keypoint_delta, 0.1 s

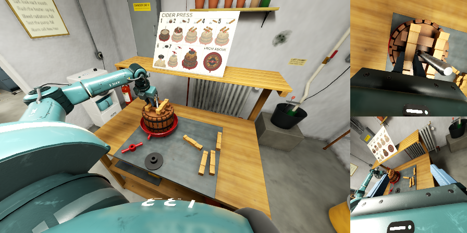R 365 58 -67, 4 33 94, 90 39 -18, 110. L -142 380 567, 11 95 28, 93 1 -37, 22. Base. Head 32 40. Camera 582, 0 65 76, 100 0 0

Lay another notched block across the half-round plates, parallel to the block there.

R500500500 L500501500514500495487500506
